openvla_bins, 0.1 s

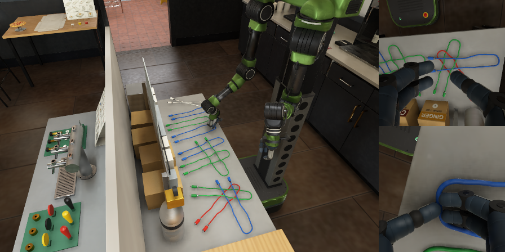R 184 3 1848, 2 75 66, -75 45 -48, 0, tips 0 -10 129, 12 5 131, -12 6 131. L 360 131 1165, -3 63 78, 7 78 -62, 21, tips 0 20 145, 12 -18 146, -12 -18 146. Base. Camera 1229, -2 -75 -66

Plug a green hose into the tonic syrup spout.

128 128 128 128 128 128 0 128 128 128 128 128 128 128 128 128 128 128 128 128 128 128 43 128 128 128 128 128 128 128 128 128 128 128 128
